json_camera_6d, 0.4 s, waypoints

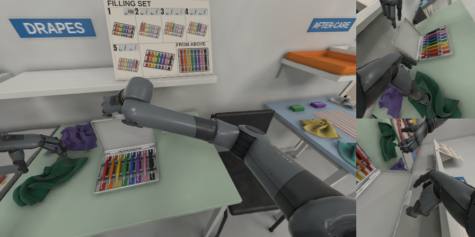R -245 -24 544, -16 18 97, -99 -1 -16, 41, tips 17 8 124, 27 85 125, 6 44 75, -13 40 67. L -484 152 472, 1 79 61, -73 43 -54, 94, tips 17 9 123, 29 -102 125, 6 -102 125, -18 -102 121. Base. Head -8 38. Camera 1321, 0 -79 -62
{"right": {"position": [-0.245, -0.024, 0.544], "rotation": [0.021, 0.983, -0.182, -0.987, -0.008, -0.160], "gripper": 0.041, "thumb": [0.017, 0.008, 0.124], "index": [0.027, 0.085, 0.125], "middle": [0.006, 0.044, 0.075], "ring": [-0.013, 0.040, 0.067]}, "left": {"position": [-0.484, 0.152, 0.472], "rotation": [0.686, 0.440, -0.580, -0.728, 0.426, -0.538], "gripper": 0.094, "thumb": [0.017, 0.009, 0.123], "index": [0.029, -0.102, 0.125], "middle": [0.006, -0.102, 0.125], "ring": [-0.018, -0.102, 0.121]}, "base": [0.000, 0.000, 0.000], "head": [-0.140, 0.665]}

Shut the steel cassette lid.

{"right": {"position": [-0.246, -0.022, 0.554], "rotation": [0.021, 0.983, -0.182, -0.987, -0.009, -0.161], "gripper": 0.037, "thumb": [0.017, 0.009, 0.124], "index": [0.027, 0.084, 0.125], "middle": [0.006, 0.043, 0.075], "ring": [-0.013, 0.040, 0.066]}, "left": {"position": [-0.484, 0.152, 0.472], "rotation": [0.686, 0.440, -0.580, -0.728, 0.426, -0.538], "gripper": 0.094, "thumb": [0.017, 0.009, 0.124], "index": [0.029, -0.102, 0.125], "middle": [0.006, -0.103, 0.125], "ring": [-0.018, -0.102, 0.121]}, "base": [0.000, 0.000, 0.000], "head": [-0.139, 0.663]}
